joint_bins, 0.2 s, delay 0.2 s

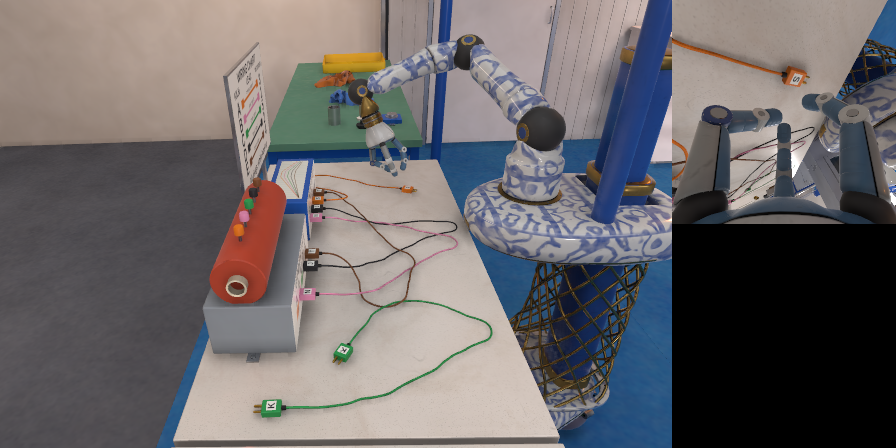R joints 73 64 71 94 -45 90 -140, 401 -184 924, -38 25 -89, -78 44 45, 28, tips 0 -11 133, 28 16 147, -20 12 147. Torso joints 540. Base. Camera 541 1116 1500, 3 -86 -50, -100 -1 -4

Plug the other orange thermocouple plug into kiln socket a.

129 128 128 133 121 130 113 50 128 128 128 128 128 128 128 128 128 128 128 128 128
